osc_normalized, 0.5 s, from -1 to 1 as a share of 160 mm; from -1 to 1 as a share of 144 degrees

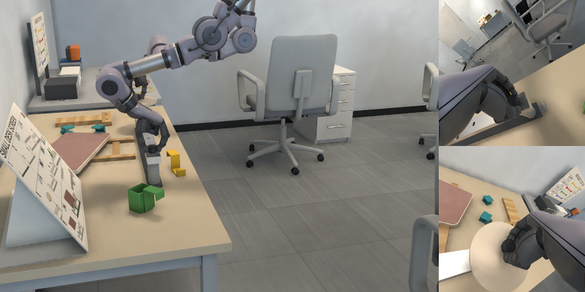R 483 -262 897, 1 1 -100, 82 -58 0, 24, tips 14 27 124, 22 67 125, 5 64 125, -12 43 56, -28 40 51. L 441 282 869, 0 1 -100, 98 20 0, 23, tips 16 -27 124, 22 -63 125, 5 -66 125, -12 -43 55, -28 -40 51. Base. Camera 451 1587 1336, -15 -93 -34, -99 16 -1

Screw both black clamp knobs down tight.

[-0.003, -0.004, 0.000, 0.000, 0.000, 0.039, 0.43, -0.020, -0.141, 0.038, 0.007, 0.075, 0.018, 0.000, 0.075, 0.027, 0.000, 0.000, 0.000, 0.000, 0.000, 0.000, -0.005, -0.001, -0.003, -0.001, 0.000, 0.043, 0.45, -0.005, 0.157, 0.046, 0.006, -0.085, 0.027, 0.000, -0.090, 0.032, 0.000, 0.000, 0.000, 0.000, 0.000, 0.000, 0.000, 0.000, 0.000]
